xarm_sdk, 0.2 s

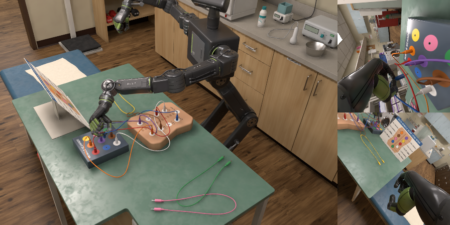R 404 -429 1109, -1 1 -100, 81 58 0, 11, tips 17 28 107, 17 66 108, 6 43 74, -10 40 66, -21 39 60. L 693 367 1024, -17 80 -57, -98 -20 1, 0, tips 16 -37 107, 19 -52 108, 7 -45 62, -10 -43 56, -22 -42 50. Base. Camera 806 1437 1989, -28 -73 -62, -94 35 1
right.set_servo_cartesian([403.7, -429.2, 1108.9, 180.0, -0.6, 125.6])
right.set_gripper_position(100)
right.move_thumb(17.2, 28.4, 106.7)
right.move_index(17.5, 66.0, 107.7)
right.move_middle(6.1, 43.4, 74.0)
right.move_ring(-9.9, 40.4, 66.3)
right.move_little(-21.0, 39.1, 59.6)
left.set_servo_cartesian([693.4, 366.7, 1024.0, 178.9, 55.3, -79.6])
left.set_gripper_position(0)
left.move_thumb(16.4, -37.2, 106.6)
left.move_index(19.1, -51.5, 108.1)
left.move_middle(6.6, -45.4, 62.4)
left.move_ring(-10.0, -43.4, 55.6)
left.move_little(-22.0, -41.9, 50.5)
base.move(0.0, 0.0, 0.0)

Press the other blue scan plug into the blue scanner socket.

right.set_servo_cartesian([403.8, -430.0, 1108.4, 180.0, -0.6, 125.6])
right.move_thumb(17.1, 28.1, 106.4)
right.move_index(17.1, 66.5, 107.7)
right.move_middle(5.8, 43.8, 73.5)
right.move_little(-21.2, 39.2, 59.5)
left.set_servo_cartesian([694.4, 368.6, 1006.0, 179.5, 56.4, -79.8])
left.move_thumb(18.4, -45.2, 102.1)
left.move_index(21.1, -44.0, 103.6)
left.move_ring(-10.2, -43.6, 55.5)
left.move_little(-21.6, -41.9, 50.4)
